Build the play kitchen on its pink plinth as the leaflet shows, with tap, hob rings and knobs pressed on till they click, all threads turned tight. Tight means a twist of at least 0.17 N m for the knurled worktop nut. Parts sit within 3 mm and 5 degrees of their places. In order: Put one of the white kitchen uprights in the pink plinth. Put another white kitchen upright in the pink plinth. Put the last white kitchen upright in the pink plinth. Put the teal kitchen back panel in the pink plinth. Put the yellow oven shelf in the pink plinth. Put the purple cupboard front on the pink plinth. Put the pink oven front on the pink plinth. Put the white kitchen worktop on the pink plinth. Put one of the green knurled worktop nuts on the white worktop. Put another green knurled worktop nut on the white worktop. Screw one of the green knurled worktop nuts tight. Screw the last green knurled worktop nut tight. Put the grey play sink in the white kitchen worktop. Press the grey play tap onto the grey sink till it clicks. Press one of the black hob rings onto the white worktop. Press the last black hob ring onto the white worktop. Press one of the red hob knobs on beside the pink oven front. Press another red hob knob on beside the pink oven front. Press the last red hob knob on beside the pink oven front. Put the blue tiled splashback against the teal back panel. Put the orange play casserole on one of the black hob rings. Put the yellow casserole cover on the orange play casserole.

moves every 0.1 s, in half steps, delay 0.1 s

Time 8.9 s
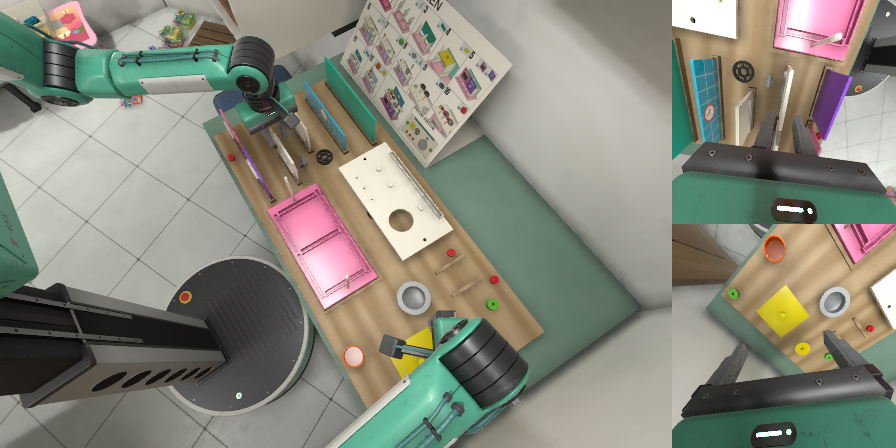C570 R534663247499600500502500600110e461620191 L458675364499600500414499449025e366625371

hold
hold
hold
L499520502
L499540504
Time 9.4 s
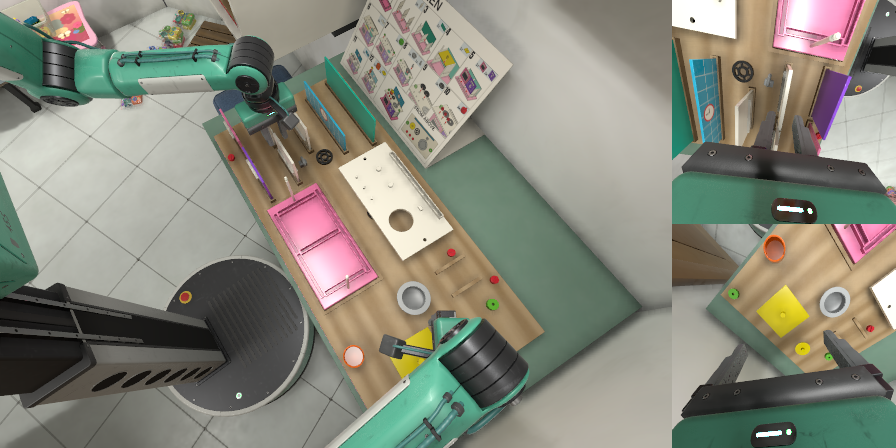C570 R534663247499600500502500600110e461620191 L458675364499600500414499449025e365625371

L499542502
L497534500
L497520500
L498508499501500498475
